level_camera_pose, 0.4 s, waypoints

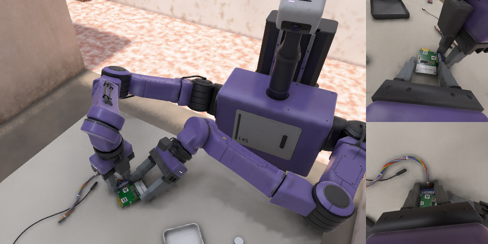R -178 641 440, 0 100 -1, 65 1 76, 36. L -117 637 420, -75 50 -44, -51 0 86, 58. Base. Camera 655, -1 69 72, 100 1 0
R455660360500600499565501576036 L471659355425550456449500586058 B500500500

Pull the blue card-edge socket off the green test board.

R456660360500600499565501576000 L470659354425550456449500586058
